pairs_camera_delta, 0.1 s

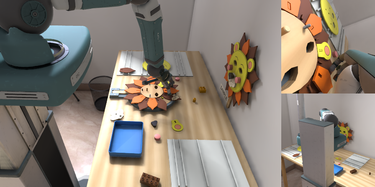R 165 -16 1086, 41 77 49, 25 -61 75, 37, tips 15 11 113, 15 83 114, 6 43 74. Base. Camera 695, 0 -78 -62

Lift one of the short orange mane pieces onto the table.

position x=-1 y=+3 z=+2 rotation rx=+0.1 ry=+0.1 rz=+0.0 grip=+1 thumb thumb_x=+0 thumb_y=+0 thumb_z=+0 index index_x=+0 index_y=+0 index_z=+0 middle middle_x=+0 middle_y=+0 middle_z=+0 | base forward=+0 left=+0 turn_left=+0.0
